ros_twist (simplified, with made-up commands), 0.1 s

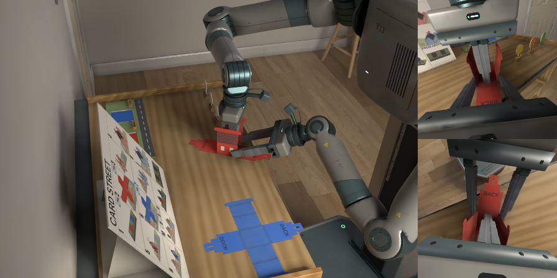R 454 -215 24, 0 0 -100, 64 76 0, 0. L 441 -206 30, 69 -58 -43, -64 -77 0, 65. Base. Camera 957 751 908, -31 -72 -62, -92 40 0

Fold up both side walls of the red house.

right_twist: {linear: {x: 0.001, y: 0.000, z: 0.089}, angular: {x: 0.00, y: 0.00, z: 0.00}}
right_gripper: {position: 0.000}
left_twist: {linear: {x: 0.000, y: 0.000, z: 0.000}, angular: {x: 0.00, y: 0.00, z: 0.00}}
left_gripper: {position: 0.065}
cmd_vel: {linear: {x: 0.000, y: 0.000}, angular: {z: 0.00}}
